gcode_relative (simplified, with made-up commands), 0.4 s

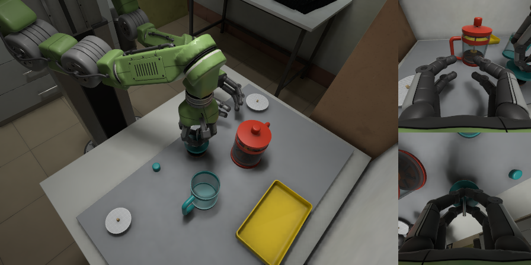R 582 1 81, 0 0 -100, -54 -84 0, 0, tips 19 -3 145, 18 5 145, -18 3 145, -18 -5 145. L 580 152 86, 95 -21 -24, -21 -98 0, 30, tips 18 23 147, 18 -23 147, -18 -23 147, -18 23 147. Base. Camera 825 -265 600, -39 44 -81, 71 70 4

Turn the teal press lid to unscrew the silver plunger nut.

T1 G91 G1 X-0.3 Y0.6 Z-0.6 A-0.1 B0.0 C-30.2 S0.3
T1 M100 (thumb) 0.2 -12.4 10.2
T1 M100 (index) 0.0 14.0 16.8
T1 M100 (middle) 0.0 14.3 16.7
T1 M100 (ring) 0.0 -14.8 15.9
T2 G91 G1 X0.3 Y0.0 Z-0.2
